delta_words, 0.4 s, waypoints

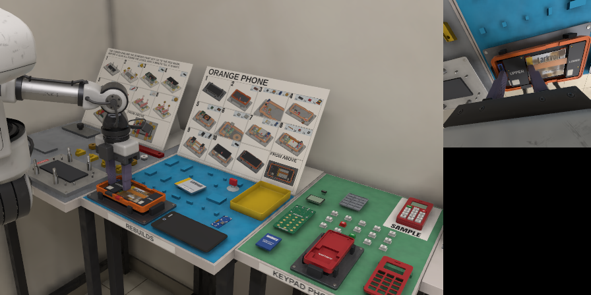R -245 509 962, 0 100 -1, 80 0 -59, 46. Base. Camera 550, 1 39 92, 100 -3 0

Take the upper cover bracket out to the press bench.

R down 2 tipaway 0 close 16 B500500500
